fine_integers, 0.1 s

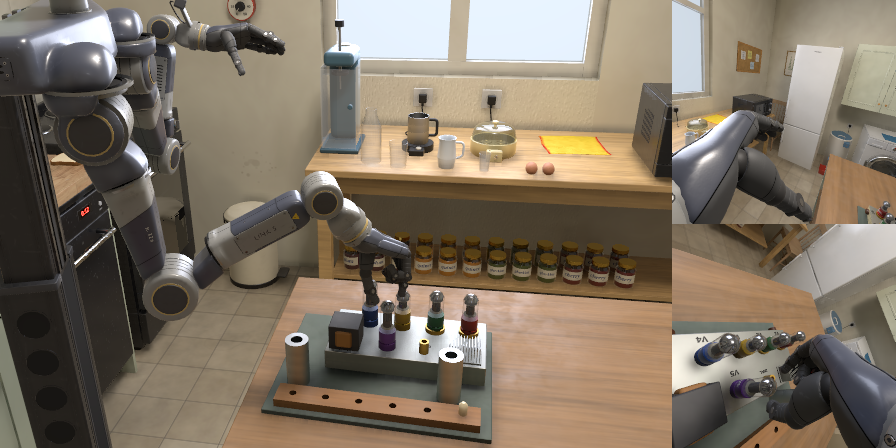R 541 -208 171, 7 -24 -97, 95 32 -1, 25, tips 15 19 124, 15 75 126, 6 43 74, -10 40 66, -21 39 59. L 365 308 512, 58 -60 -55, -81 -44 -38, 96, tips 15 12 123, 21 -106 124, 4 -106 125, -13 -107 122, -28 -104 102. Base. Camera 281 -1220 797, 15 89 -42, 99 -17 -2
54148,-20788,17127,17053,23805,-2297,2513,1534,1891,12431,1513,7479,12571,615,4329,7394,-1001,3993,6602,-2127,3856,5950,36488,30779,51169,21135,-15681,14065,9600,1501,1197,12309,2112,-10564,12424,398,-10617,12530,-1256,-10691,12154,-2815,-10436,10223,0,0,0

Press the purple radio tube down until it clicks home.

54063,-20804,15277,17034,23745,-2238,1761,1529,2326,12429,1510,6951,12570,584,4314,7388,-1011,3968,6550,-2090,3861,5952,36513,30758,51165,21141,-15696,14063,9600,1500,1195,12310,2112,-10562,12425,398,-10616,12531,-1257,-10691,12154,-2816,-10435,10223,-15,-14,0
